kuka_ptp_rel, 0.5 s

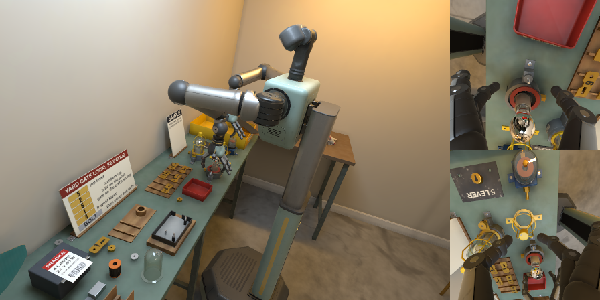R joints 93 44 -102 127 -81 -4 -13, 400 -182 182, -1 0 -100, -99 -11 1, 42, tips 0 -31 145, 23 103 129, 0 29 146, -23 103 129. L joints 89 17 -119 124 -65 -16 30, 333 66 83, 0 0 -100, 96 29 0, 89, tips 0 55 145, 23 -92 137, 0 -51 147, -23 -92 138. Torso joints 877. Base. Camera -190 1159 824, 35 -82 -46, -87 -47 16

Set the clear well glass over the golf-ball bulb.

R: PTP_REL {A1 -0.03, A2 0.06, A3 -0.03, A4 0.00, A5 0.04, A6 -0.05, A7 -0.07}
R: GRIP(42.5)
L: PTP_REL {A1 0.43, A2 23.46, A3 -6.05, A4 11.42, A5 1.78, A6 -8.15, A7 -10.61}
L: GRIP(88.0)
L: SET_thumb({thumb_x 0.0, thumb_y -1.7, thumb_z 0.0})
L: SET_index({index_x 0.0, index_y -6.1, index_z -3.8})
L: SET_ring({ring_x 0.0, ring_y -7.3, ring_z -5.8})
